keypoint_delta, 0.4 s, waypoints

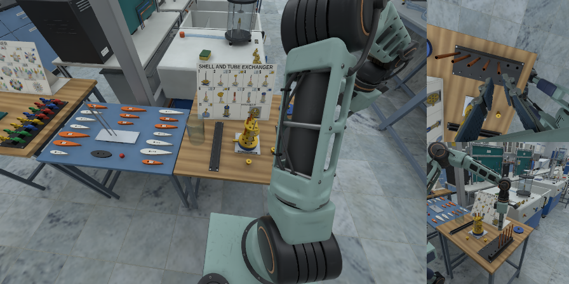R 441 474 418, -1 100 0, 40 0 -92, 22. Base. Camera 704, 0 81 59, 100 0 0

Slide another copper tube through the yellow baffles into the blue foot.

R505501497500501500500500500
